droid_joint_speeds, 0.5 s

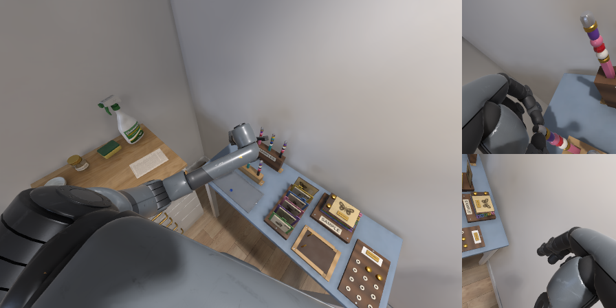R joints 62 138 -79 68 -43 86 112, 254 -682 1361, -26 -12 -96, 93 24 -28, 96, tips 17 -13 122, 29 106 123, 6 107 125, -18 107 121. L joints 21 22 -37 94 -5 -87 75, 592 179 958, -1 1 -100, -83 -56 0, 1, tips 18 -32 107, 25 -57 108, 6 -44 71, -13 -40 63. Torso joints 812. Base. Head 22 53. Camera 119 27 1558, 56 23 -80, 37 -93 0

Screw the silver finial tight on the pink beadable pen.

[0.00, -0.01, 0.00, 0.00, 0.00, 0.00, 0.00, 0.00, 0.000, 0.000, 0.000, 0.000, 0.000, 0.000, 0.000, 0.000, 0.000, 0.000, 0.000, 0.000, 0.07, 0.68, -0.07, 0.20, 1.35, 1.03, -1.81, 1.00, 0.000, 0.000, 0.000, -0.002, 0.002, 0.000, 0.000, 0.000, -0.008, 0.000, 0.000, -0.008, 0.001, 0.000, 0.000, 0.000, 0.00, 0.00]
